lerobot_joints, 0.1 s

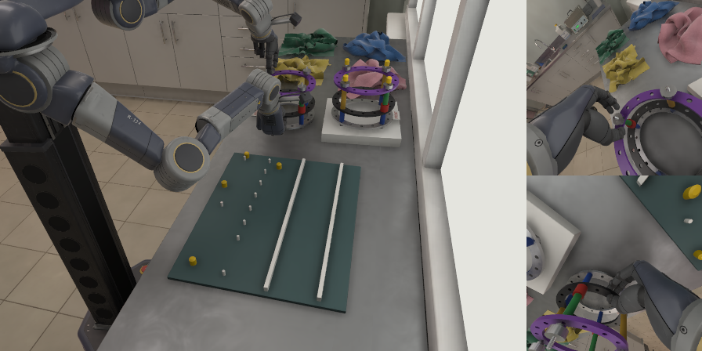R joints -4 53 -63 66 61 -63 153, 496 211 52, 12 95 -30, -3 -30 -95, 0, tips 15 39 124, 24 53 125, 6 52 126, -10 43 56, -22 42 51. L joints 56 94 -97 101 63 -106 128, 459 358 144, 1 0 -100, -8 -100 0, 36, tips 15 -21 125, 24 -71 125, 6 -72 126, -10 -40 66, -21 -39 60. Torso joints 656. Base. Camera 548 -823 641, -9 78 -62, 100 8 -4
{"right_j1.pos": -4.0, "right_j2.pos": 53.1, "right_j3.pos": -62.8, "right_j4.pos": 66.1, "right_j5.pos": 60.7, "right_j6.pos": -63.0, "right_j7.pos": 152.8, "right_grip.pos": 0, "right_thumb_x.pos": 15.0, "right_thumb_y.pos": 39.1, "right_thumb_z.pos": 123.6, "right_index_x.pos": 23.7, "right_index_y.pos": 53.5, "right_index_z.pos": 125.0, "right_middle_x.pos": 6.0, "right_middle_y.pos": 52.4, "right_middle_z.pos": 125.8, "right_ring_x.pos": -10.0, "right_ring_y.pos": 43.5, "right_ring_z.pos": 55.6, "right_little_x.pos": -22.0, "right_little_y.pos": 41.7, "right_little_z.pos": 50.6, "left_j1.pos": 55.9, "left_j2.pos": 93.6, "left_j3.pos": -97.0, "left_j4.pos": 100.9, "left_j5.pos": 63.3, "left_j6.pos": -105.7, "left_j7.pos": 128.0, "left_grip.pos": 37, "left_thumb_x.pos": 15.2, "left_thumb_y.pos": -21.2, "left_thumb_z.pos": 124.7, "left_index_x.pos": 24.1, "left_index_y.pos": -71.5, "left_index_z.pos": 125.4, "left_middle_x.pos": 6.0, "left_middle_y.pos": -72.0, "left_middle_z.pos": 125.6, "left_ring_x.pos": -10.1, "left_ring_y.pos": -40.3, "left_ring_z.pos": 65.6, "left_little_x.pos": -21.1, "left_little_y.pos": -38.8, "left_little_z.pos": 59.6, "t1.pos": 656.3, "forward.pos": 0.0, "left.pos": 0.0, "turn_left.pos": 0.0}

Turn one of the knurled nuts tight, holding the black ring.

{"right_j1.pos": -4.3, "right_j2.pos": 53.1, "right_j3.pos": -62.9, "right_j4.pos": 65.7, "right_j5.pos": 60.7, "right_j6.pos": -63.1, "right_j7.pos": 152.7, "right_grip.pos": 0, "right_thumb_x.pos": 16.9, "right_thumb_y.pos": 65.1, "right_thumb_z.pos": 112.0, "right_index_x.pos": 21.3, "right_index_y.pos": 43.5, "right_index_z.pos": 120.6, "right_middle_x.pos": 4.0, "right_middle_y.pos": 28.1, "right_middle_z.pos": 107.3, "right_ring_x.pos": -10.3, "right_ring_y.pos": 42.9, "right_ring_z.pos": 55.8, "right_little_x.pos": -21.7, "right_little_y.pos": 41.6, "right_little_z.pos": 50.5, "left_j1.pos": 53.3, "left_j2.pos": 95.2, "left_j3.pos": -100.2, "left_j4.pos": 97.5, "left_j5.pos": 67.8, "left_j6.pos": -105.6, "left_j7.pos": 134.1, "left_grip.pos": 37, "left_thumb_x.pos": 15.3, "left_thumb_y.pos": -20.5, "left_thumb_z.pos": 124.7, "left_index_x.pos": 24.1, "left_index_y.pos": -71.5, "left_index_z.pos": 125.3, "left_middle_x.pos": 5.9, "left_middle_y.pos": -72.0, "left_middle_z.pos": 125.6, "left_ring_x.pos": -10.2, "left_ring_y.pos": -40.2, "left_ring_z.pos": 65.7, "left_little_x.pos": -21.4, "left_little_y.pos": -38.8, "left_little_z.pos": 59.1, "t1.pos": 658.9, "forward.pos": 0.0, "left.pos": 0.0, "turn_left.pos": 0.0}
